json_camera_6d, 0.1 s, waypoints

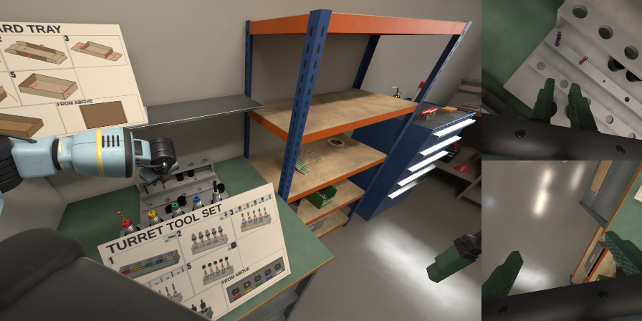R 360 194 245, -1 81 58, -87 -30 40, 110. L -317 78 650, -44 48 76, 61 -46 64, 20. Base. Camera 604, 0 -81 -58
{"right": {"position": [0.360, 0.194, 0.245], "rotation": [-0.497, 0.503, -0.707, -0.868, -0.298, 0.398], "gripper": 0.110}, "left": {"position": [-0.317, 0.078, 0.650], "rotation": [-0.663, -0.743, 0.092, 0.608, -0.463, 0.645], "gripper": 0.020}, "base": [0.000, 0.000, 0.000]}

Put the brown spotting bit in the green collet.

{"right": {"position": [0.361, 0.195, 0.244], "rotation": [-0.496, 0.514, -0.699, -0.868, -0.298, 0.397], "gripper": 0.110}, "left": {"position": [-0.337, 0.083, 0.728], "rotation": [-0.641, -0.762, 0.090, 0.632, -0.457, 0.626], "gripper": 0.020}, "base": [0.000, 0.000, -0.001]}
